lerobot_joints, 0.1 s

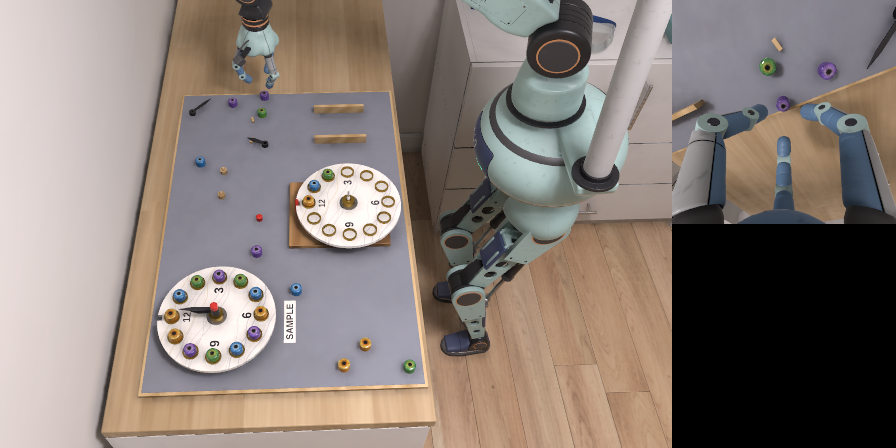R joints 17 50 70 2 55 36, 594 -182 79, 0 0 -100, 59 -81 0, 44, tips 0 -30 147, 26 15 147, -26 15 147. Torso joints 309. Base. Camera 469 1031 1126, -3 -59 -81, -100 4 0
{"j1.pos": 16.8, "j2.pos": 50.2, "j3.pos": 70.1, "j4.pos": 1.9, "j5.pos": 54.7, "j6.pos": 36.1, "grip.pos": 31, "thumb_x.pos": 0.0, "thumb_y.pos": -29.8, "thumb_z.pos": 146.6, "index_x.pos": 26.2, "index_y.pos": 15.0, "index_z.pos": 146.9, "middle_x.pos": -25.8, "middle_y.pos": 14.8, "middle_z.pos": 146.7, "t1.pos": 308.9, "forward.pos": 0.0, "left.pos": 0.0, "turn_left.pos": 0.0}

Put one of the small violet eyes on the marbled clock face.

{"j1.pos": 16.8, "j2.pos": 50.3, "j3.pos": 70.5, "j4.pos": 1.7, "j5.pos": 53.8, "j6.pos": 36.2, "grip.pos": 31, "thumb_x.pos": 0.0, "thumb_y.pos": -29.9, "thumb_z.pos": 146.6, "index_x.pos": 26.2, "index_y.pos": 15.1, "index_z.pos": 146.9, "middle_x.pos": -25.9, "middle_y.pos": 14.9, "middle_z.pos": 146.6, "t1.pos": 308.9, "forward.pos": 0.0, "left.pos": 0.0, "turn_left.pos": 0.0}
